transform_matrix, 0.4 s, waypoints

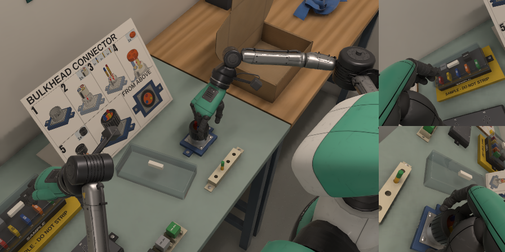R 503 -159 69, -1 1 -100, 5 100 1, 42, tips 14 8 124, 18 86 125, 7 45 64, -10 42 57, -22 41 52. L 531 318 254, 0 1 -100, -96 -27 0, 96, tips 15 12 123, 21 -106 124, 4 -106 125, -13 -107 122, -28 -104 102. Camera 25 539 1079, 40 -51 -77, -78 -62 0
right matrix: -0.998 0.054 -0.015 0.503 0.054 0.998 0.011 -0.159 0.015 0.010 -1.000 0.069; gripper: 0.042; thumb: 0.014 0.008 0.124; index: 0.018 0.086 0.125; middle: 0.007 0.045 0.064; ring: -0.010 0.042 0.057; little: -0.022 0.041 0.052
left matrix: 0.270 -0.963 -0.002 0.531 -0.963 -0.270 0.009 0.318 -0.010 0.000 -1.000 0.254; gripper: 0.096; thumb: 0.015 0.012 0.123; index: 0.021 -0.106 0.124; middle: 0.004 -0.106 0.125; ring: -0.013 -0.107 0.122; little: -0.028 -0.104 0.102

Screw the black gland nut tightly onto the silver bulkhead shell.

right matrix: -0.998 0.066 -0.012 0.545 0.066 0.998 0.010 -0.150 0.012 0.009 -1.000 0.071; gripper: 0.049; thumb: 0.014 0.004 0.124; index: 0.013 0.093 0.125; middle: 0.007 0.043 0.072; ring: -0.010 0.039 0.062; little: -0.021 0.039 0.056
left matrix: 0.269 -0.963 -0.004 0.534 -0.963 -0.269 0.009 0.318 -0.009 0.002 -1.000 0.253
